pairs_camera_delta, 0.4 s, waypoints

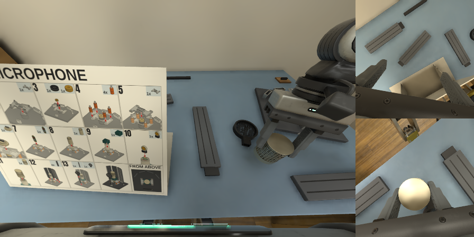R 230 65 277, -12 85 52, -92 -29 26, 53. L -196 -264 225, 18 48 86, 70 55 -45, 110. Base. Head 0 50. Camera 363, 0 -64 -77

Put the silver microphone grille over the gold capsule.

R: position x=+54 y=-82 z=-24 rotation rx=+3.2 ry=+17.2 rz=+15.6 grip=-5 | L: position x=+0 y=+0 z=+0 | base forward=+0 left=+0 turn_left=+0.0
